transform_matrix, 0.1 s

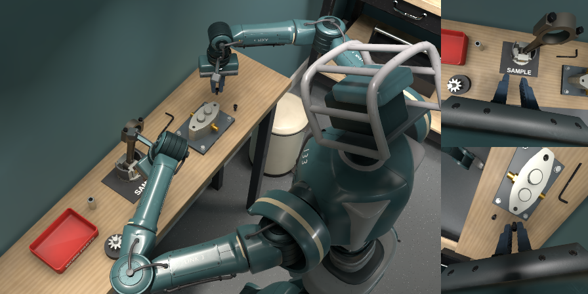R 545 -131 115, 0 0 -100, 65 76 0, 12. L 466 233 156, 47 1 -88, 1 -100 0, 22. Base. Camera -155 707 1320, 37 -46 -81, -74 -67 4
right matrix: -0.762 0.648 0.003 0.545 0.648 0.762 0.001 -0.131 -0.002 0.003 -1.000 0.115; gripper: 0.012
left matrix: 0.881 0.014 0.473 0.466 0.012 -1.000 0.007 0.233 0.473 -0.001 -0.881 0.156; gripper: 0.022
base: 0.000 0.000 0.000

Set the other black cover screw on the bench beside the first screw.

right matrix: -0.425 0.905 0.004 0.552 0.905 0.425 0.000 -0.163 -0.002 0.003 -1.000 0.103; gripper: 0.000
left matrix: 0.881 0.014 0.473 0.466 0.012 -1.000 0.008 0.233 0.473 -0.001 -0.881 0.157
